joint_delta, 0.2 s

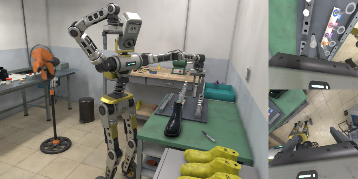R joints 16 143 19 96 -29 111 -160, 251 -316 516, 0 0 -100, 0 -100 0, 110. L joints 104 55 -100 81 -82 94 -43, 496 350 218, -2 0 -100, -93 -37 2, 22. Torso joints 473. Base. Camera 1168 -1156 624, -63 72 -28, 74 67 4

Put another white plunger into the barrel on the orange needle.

L542572517583519562518492
